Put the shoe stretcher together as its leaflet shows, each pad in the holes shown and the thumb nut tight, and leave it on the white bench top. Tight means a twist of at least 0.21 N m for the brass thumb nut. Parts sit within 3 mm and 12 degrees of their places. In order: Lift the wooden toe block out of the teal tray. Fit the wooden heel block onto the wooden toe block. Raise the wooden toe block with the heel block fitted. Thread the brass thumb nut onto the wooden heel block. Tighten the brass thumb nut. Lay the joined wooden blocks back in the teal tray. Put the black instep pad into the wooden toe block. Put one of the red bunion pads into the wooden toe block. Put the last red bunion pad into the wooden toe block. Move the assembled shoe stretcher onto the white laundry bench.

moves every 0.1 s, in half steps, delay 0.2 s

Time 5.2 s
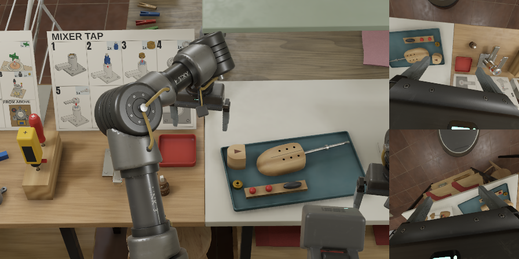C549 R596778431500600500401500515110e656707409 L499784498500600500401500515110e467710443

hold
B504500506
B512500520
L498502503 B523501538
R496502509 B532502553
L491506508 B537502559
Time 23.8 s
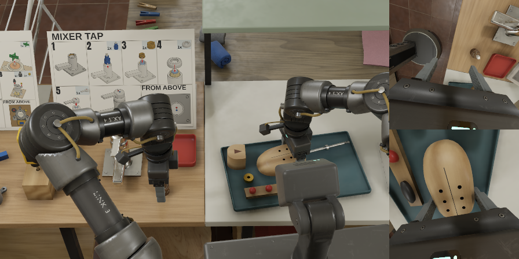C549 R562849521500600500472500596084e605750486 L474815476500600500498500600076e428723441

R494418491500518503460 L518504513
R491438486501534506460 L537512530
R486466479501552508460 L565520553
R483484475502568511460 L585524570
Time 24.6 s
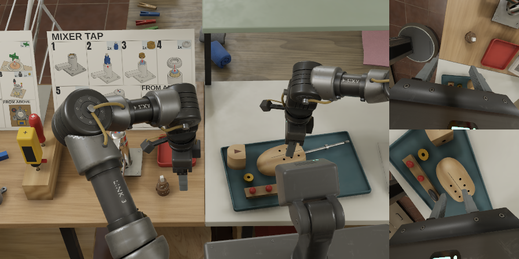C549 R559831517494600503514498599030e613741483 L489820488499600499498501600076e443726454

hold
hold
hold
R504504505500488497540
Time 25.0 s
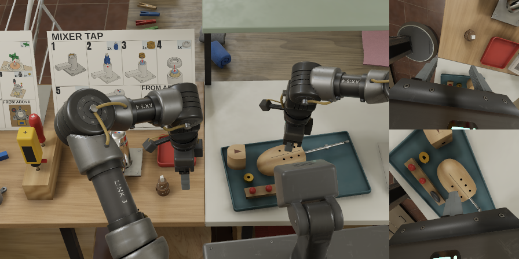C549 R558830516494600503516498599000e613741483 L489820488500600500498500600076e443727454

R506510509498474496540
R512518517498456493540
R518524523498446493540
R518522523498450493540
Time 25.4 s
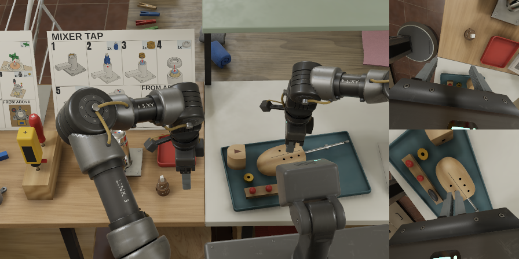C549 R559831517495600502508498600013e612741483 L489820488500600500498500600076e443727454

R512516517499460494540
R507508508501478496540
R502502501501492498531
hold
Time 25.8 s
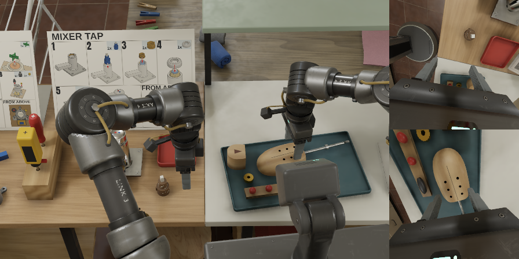C549 R562836521499600500475500597071e607742483 L489820488500600500498500600076e443727454

hold
hold
hold
hold
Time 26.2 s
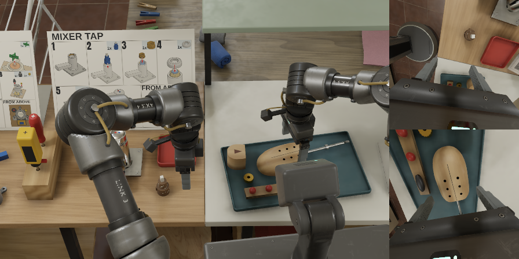C549 R563836521500600500472500596102e607742483 L489820488500600500498500600076e443727454

R500516500
R500536500
R500556500
R499562502500498500500
R500554500
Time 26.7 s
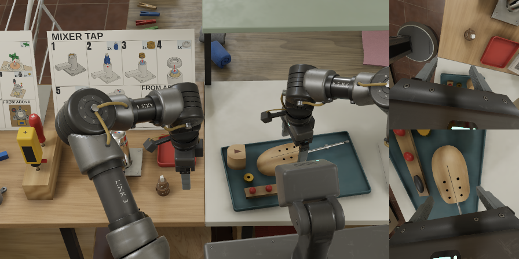C549 R562839521500600500472500596102e607744484 L489820488500600500498500600076e443727454

R500534500
R500514500
hold
hold
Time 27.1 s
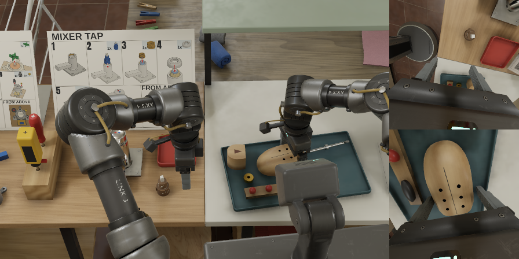C549 R562849522500600500471500596102e606751486 L489820488500600500498500600076e443727454

R500498500500500500460
R500498500500500500460
R501500498500500500460
R501500498500500500460
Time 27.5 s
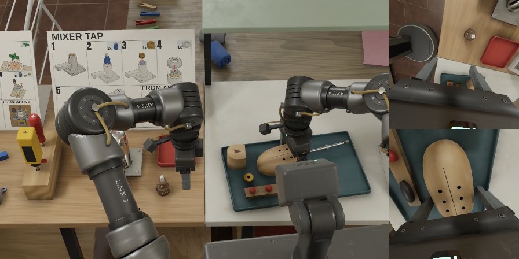C549 R562850522500600500471500596099e605752486 L489820488500600500498500600076e443727454

R501500498500500500490
R500500500500500500490
R500500500500500500490
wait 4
R500488500
R500472500
R500440500
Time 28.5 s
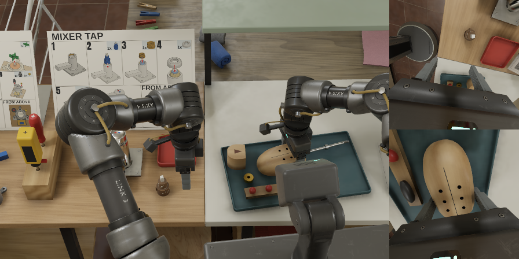C549 R562850522500600500471500596084e605752486 L489820488500600500498500600076e443727454

R500416497500504500500
R495412494502518504500
R490434483501534506500
R485462476501554508500
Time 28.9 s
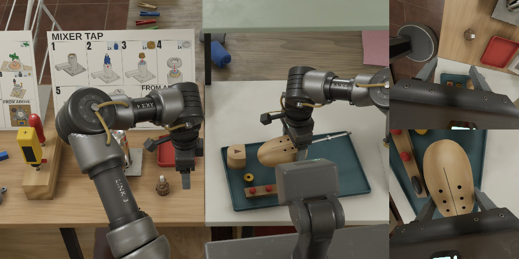C549 R562838522500600500473500596084e606745484 L489820488500600500498500600076e443727454

R480482473502568511500 L505502504
R480490470500574513500 L520506517
R478490469499574514500 L542512534
R478490469498574513500 L571520555
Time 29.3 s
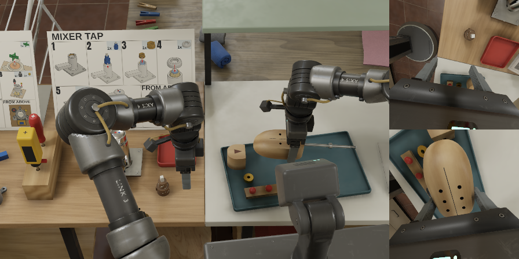C549 R559831517494600503512498599084e612741483 L490820489500600500498500600076e443727454

R480492470496572515500e524508501 L592526574
R481492468495572516500 L602528584
R481490468495574516500 L602530584
R479490467492574517500 L594532582e627542534
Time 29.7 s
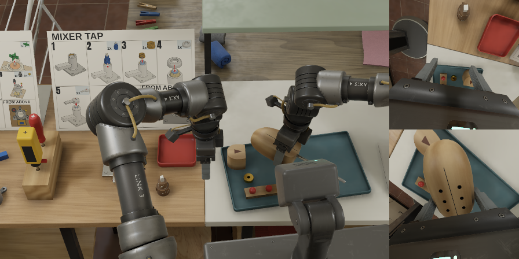C549 R555829511487599506559502581084e618744484 L504824501500600499498501600076e457731462

R478490469492572517500 L579534578
R478490469490572517500 L557530567
R478490469488574519500 L539524549
R478490469488572519500 L518512526
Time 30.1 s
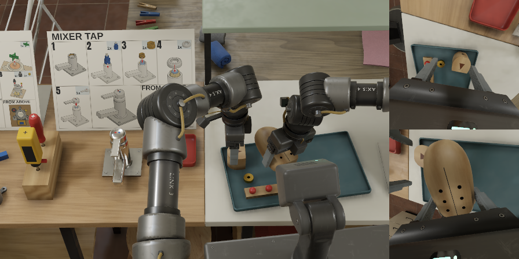C549 R551828505480597510590514541084e622746484 L522830516500600499498501600076e482739469

R477490468488572519500 L506504509
R478490466486572519500e504504501
R478490466484572521500
R478490469483570522500
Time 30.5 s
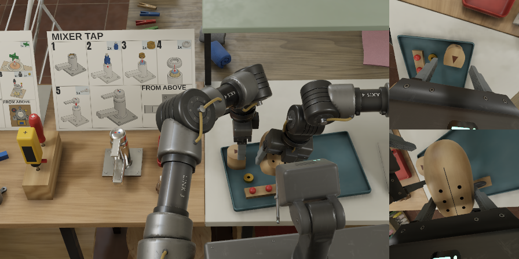C549 R546826499473595514596528491084e624750485 L525833521500600499499501600076e492745471

R480490470482570524500 L500500500
R480490470479570524500
R481488468479568524500
R479488467478568523500
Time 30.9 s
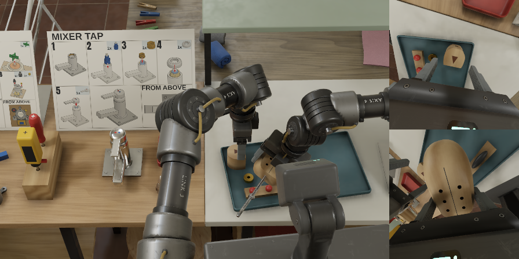C549 R542824493466592518574538445084e625752485 L525833521500600500498500600076e491745471

R479490467478568523500
R478490469477566525500e489500502
R478490469475566527500e489498502
R478490469474566528500e484498501
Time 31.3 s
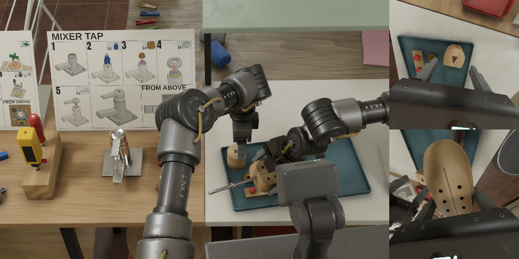C549 R538822486460589521533536413084e624753486 L525833521500600500498500600076e491745471

R479490467473564527500e483500502
R479490467471564529500e482498501
R480488470471560529500e480496500
R483492475475550524500e478496499
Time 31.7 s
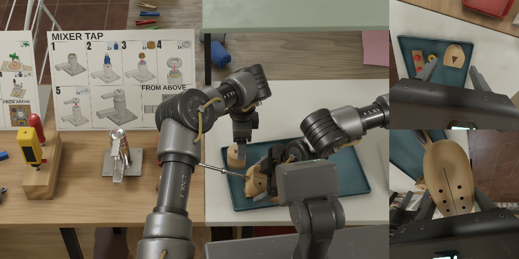C549 R534821480454585525485520403084e621753486 L525833521500600500498500600076e491745471

R489492482481538518500e486492499
R496496489490522510500e490496500
Re497498500
hold
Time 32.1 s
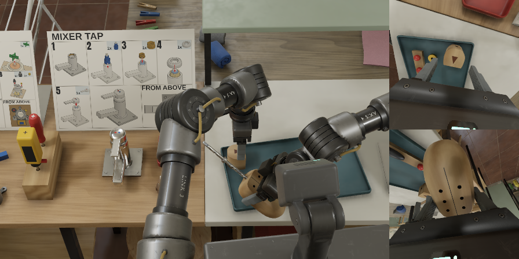C549 R531819476450582528453501412084e618753486 L525833521500600500498500600076e491745471

hold
L498516499
L497534498
L497556498
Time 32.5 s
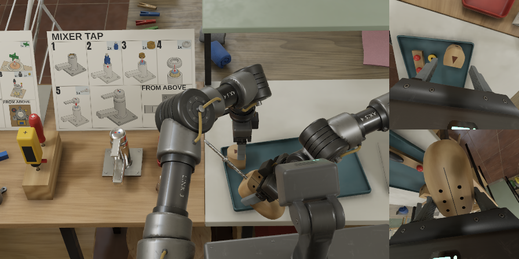C549 R531819476450582528452500412084e617753486 L525833521500600500498500600076e491745471

L498562499
L500552500
L500532500
L500514500
